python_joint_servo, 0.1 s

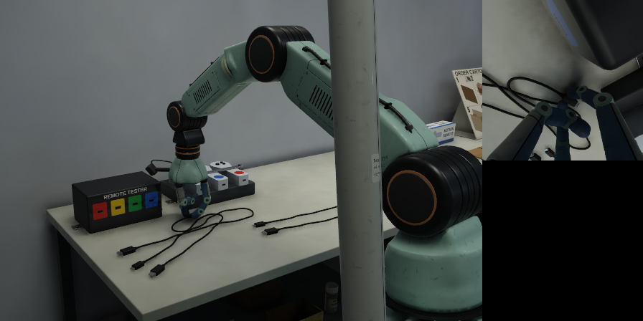R joints -5 48 68 -1 55 71, 607 54 17, 0 0 -100, 41 -91 0, 23, tips 0 28 102, 15 9 146, -12 7 145. Torso joints 258. Base. Camera -467 661 525, 78 -56 -29, -58 -82 1
arm.servo_j([-0.085, 0.841, 1.187, -0.012, 0.962, 1.235])
arm.gripper.move(0.023)
arm.move_thumb(0.000, 0.028, 0.102)
arm.move_index(0.015, 0.009, 0.146)
arm.move_middle(-0.012, 0.007, 0.145)
torso.move(0.258)
base.move(0.000, 0.000, 0.000)

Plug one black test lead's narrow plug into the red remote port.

arm.gripper.move(0.006)
arm.move_thumb(0.000, 0.028, 0.103)
arm.move_index(0.004, 0.002, 0.146)
arm.move_middle(-0.003, 0.002, 0.146)
